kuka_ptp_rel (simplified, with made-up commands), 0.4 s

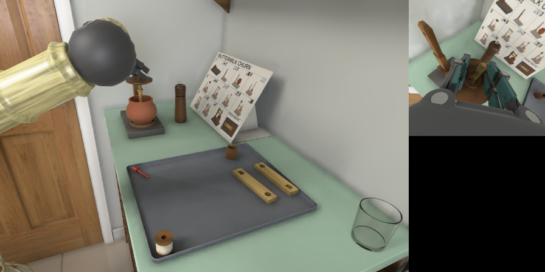R joints 121 36 76 112 67 69 77, 804 -38 257, 75 8 -66, 10 -99 0, 38. Torso joints 638. Base. Camera 235 -982 521, 63 62 -46, 71 -70 3

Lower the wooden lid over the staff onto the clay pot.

PTP_REL {A1 -2.33, A2 0.20, A3 -0.39, A4 1.26, A5 -3.08, A6 -0.20, A7 1.88}
GRIP(0.0)
